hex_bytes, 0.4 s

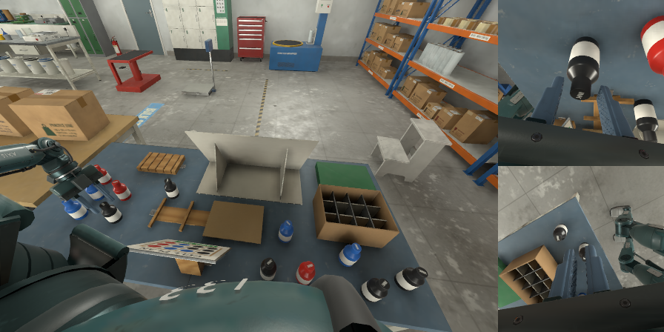R 439 265 59, 0 100 0, -39 0 -92, 13. L -476 499 355, 39 90 -18, 41 1 91, 42. Base. Head 23 43. Camera 587, 0 68 73, 100 0 0

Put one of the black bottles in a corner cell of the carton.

800800800800800800E2D7FE8077FC8057FC7FDD42800800800800800
